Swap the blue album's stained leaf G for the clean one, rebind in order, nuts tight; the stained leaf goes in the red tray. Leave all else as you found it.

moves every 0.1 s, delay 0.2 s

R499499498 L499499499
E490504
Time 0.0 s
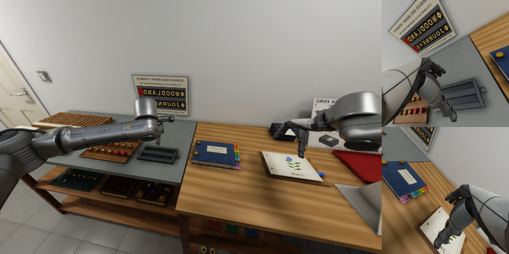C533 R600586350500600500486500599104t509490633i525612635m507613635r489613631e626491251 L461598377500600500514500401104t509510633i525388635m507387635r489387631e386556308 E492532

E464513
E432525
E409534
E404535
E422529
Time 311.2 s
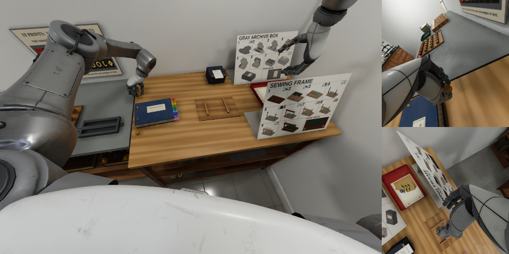C558 R592568371473576559546564438060t512513634i525588635m507589636r489589631e629502281 L417641403500600500592500540016t516467634i526434635m506435635r490455563e417545343 E509557

L499498483500459500500t499498499i499501500r500500503
L499498482499459499500t500496499
L500498483499460499500t500491498i499504500m499504499r500500501
L499499483500460500500t501486496i499506498m499506498r500500498
L499499482500460500500t500487497i499507498r500499497
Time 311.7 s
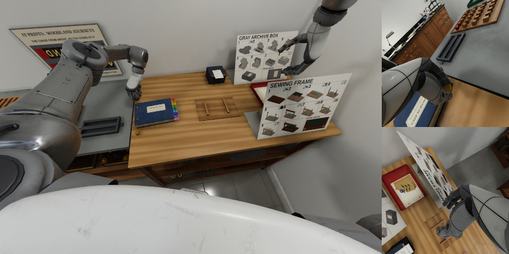C558 R592568371473576559546564438060t512513634i525588635m507589636r489589631e629502281 L418640395500600500538500592018t516467634i525433636m507435635r489455565e417556342 E509557

L499498482500459499500t500491497i499506498
L499497482500459499500t499493499i500505499m500504499r500499498e467501486
L499498482500459499500t499495499i500504499m500503499e462497482
L500498482500459499500t499496499i500503499r500500501
L500498482500459499500t499496499i499502500m500502500r500501502
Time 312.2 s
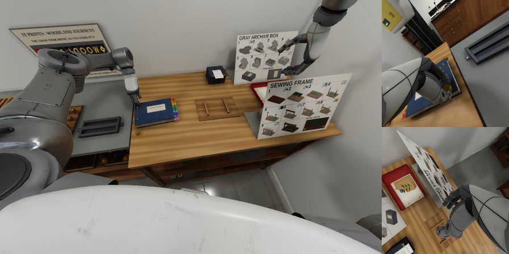C558 R592568371473576559546564438060t512513634i525588635m507589636r489589631e629502281 L418640387500600500464500593016t516467634i526433636m506435635r489454562e402559336 E509557

L500497484500462499500t499497499i499501500r500501503
L500498489501476499500t499497499m500501499r500501503
Lt499498499r500501503
Lt499498499r500501503
Lt499498500m500501500r500501503
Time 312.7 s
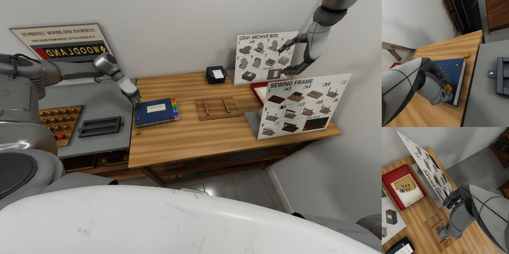C557 R592568371473576559546564438060t512513634i525588635m507589636r489589631e630502282 L418639380500600500418500557017t516468634i525433636m506435636r489455565e382554323 E509557

Lt500495499i500502499m500502500
L500498498500500500500t500491498i500503499m500503499r500500499
L500499498t500494499i500502499r500499498
L503502499t499496499m500502499
L505506499t499497499
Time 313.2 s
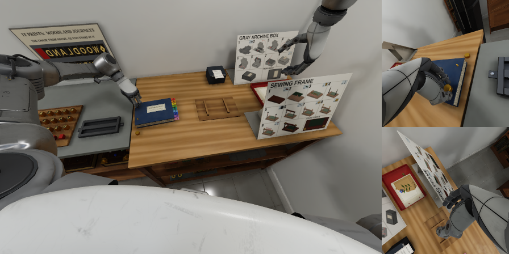C558 R592568371473576559546564438060t512513634i525588635m507589636r489589631e629502281 L418639380500600500418500557016t516467634i526433636m507435635r489456567e381554323 E509557

L504506499t499497500
L502504499t499497500i500501500m500501500r500501501
L501503498t499496499i500502500
L501504498t499496499i500501500
Lt499497499r500500501
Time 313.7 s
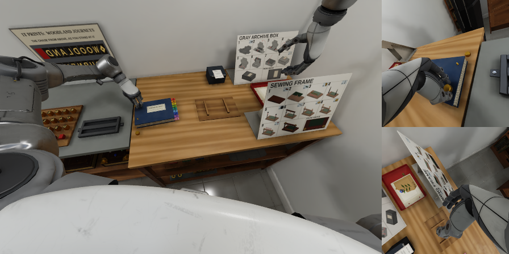C558 R592568371473576559546564438060t512513634i525588635m507589636r489589631e629502281 L419642380500600500418500557017t515468635i526433635m507435635r489456567e382556323 E509557

Lt499497499
Lt499498499r500500501
Lt500498499r500500501
hold
Lt500498500r500500501
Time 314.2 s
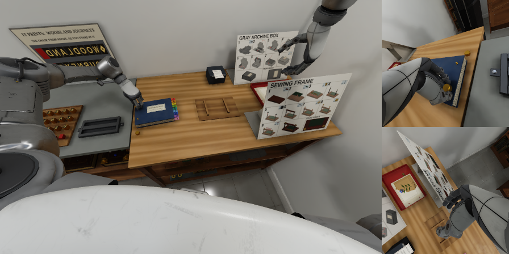C558 R592568371473576559546564438060t512513634i525588635m507589636r489589631e629502281 L419643380500600500418500557017t516468634i526433636m507435636r489456568e382557324 E509557

Lt500497499
Lt500495499i499502499m500502499r500500499
Lt500496499
Lt500497499
Lt500494499i499503499m500503499r500500499
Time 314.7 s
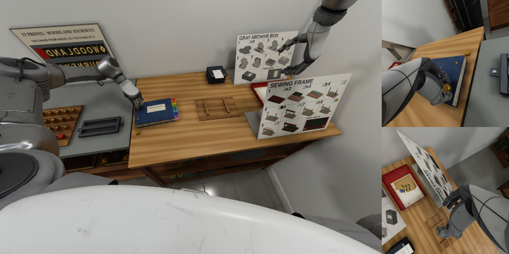C558 R592568371473576559546564438060t512513634i525588635m507589636r489589631e629502282 L419643380500600500418500557017t516467634i526433636m507435636r489456568e382557324 E509557

Lt500491498i499505499m500504498r500499497
Lt500489498i499506499m500505498
Lt500490498i499505499r500499497
L501499499t500494499i499504499m500503499r500499497
L501500499t499496499i500503499
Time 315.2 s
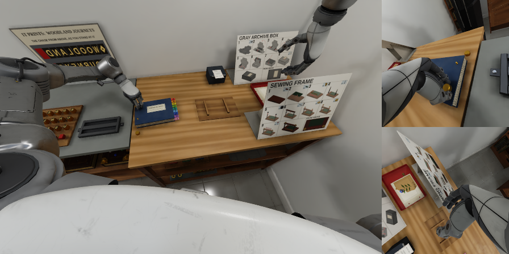C558 R592568371473576559546564438060t512513634i525588635m507589636r489589631e629502282 L419643380500600500418500557016t516466634i526433636m507436635r489455565e382557324 E509557

L501500498500511500500t499497499m500502499r500500499
L501500499500532500500t499497499i500502499r500501502
L502499500500547501500t499497499r500501503
L503499499500553501500t500499500i499501500m500501500r500501504
L502499499500554501500r500501504
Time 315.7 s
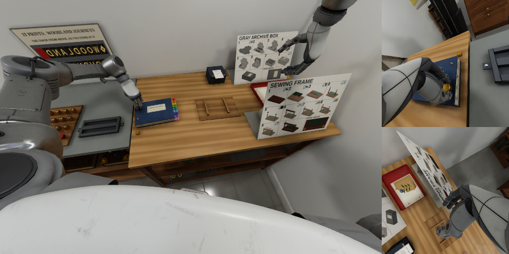C557 R592568371473576559546564438060t512513634i525588635m507589636r489589631e630502282 L419644381501600500439500579016t516467634i526433636m507435635r489455564e387558327 E509557

L501499499500553501500e531487518
L501499499500553501500r500500502
L500500499500553501500
L500500499500553501500r500500501
L499500499500553501500
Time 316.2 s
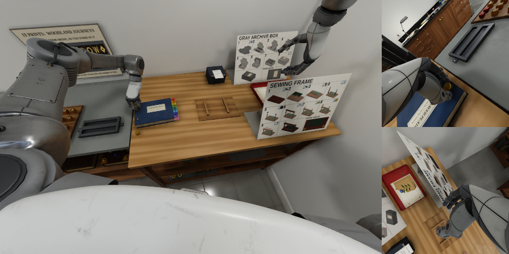C558 R592568371473576559546564438060t512513634i525588635m507589636r489589631e629502282 L420644380501600500532499595017t516467635i526431636m507436636r489456568e401552337 E509557

L499500499500554501500r500500501
L500500500500553501500
L500500500500553500500
L501499499500553500500e493478495
L501499499500554500500
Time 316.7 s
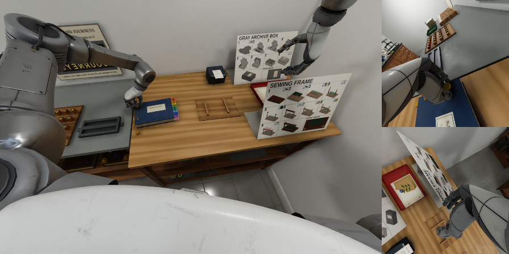C558 R592568371473576559546564438060t512513634i525588635m507589636r489589631e629502282 L419644380500600500599500516018t516466634i526429637m507435636r489456570e400538336 E509557

L501499499500554500500
L501500499500553500500
L502500499500554500500
L503500499500554499500e477486481
L503500498500554499500e472492477
